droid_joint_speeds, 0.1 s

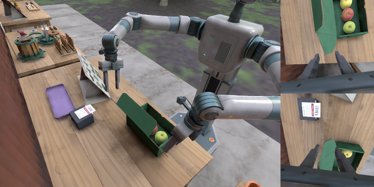R joints 95 37 -96 75 -82 74 -51, 765 -234 279, 16 20 -97, -99 5 -15, 56. L joints 93 36 -92 75 96 -76 -52, 766 228 278, 16 -21 -97, -99 -2 -16, 56. Torso joints 771. Base. Camera 1115 405 868, -50 -56 -66, -77 63 5

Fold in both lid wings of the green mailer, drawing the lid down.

[-0.12, -0.11, 0.00, -0.22, 0.06, 0.00, -0.16, 0.56, -0.09, -0.11, -0.02, -0.18, 0.02, 0.00, -0.07, 0.56, -0.001, 0.000, 0.000, 0.00]
